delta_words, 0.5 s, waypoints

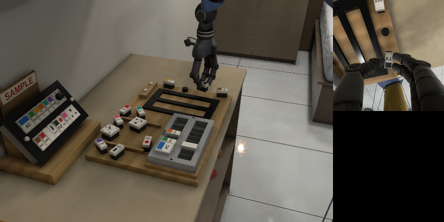R 134 611 1172, 1 100 0, 65 0 76, 18, tips 0 -20 176, 15 20 178, -15 20 178. Base. Camera 697, -1 54 84, 100 1 0

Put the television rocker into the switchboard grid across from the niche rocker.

R left 16 up 32 near 91 cw 43 close 15t500507498i500494498m500495499 B500500500
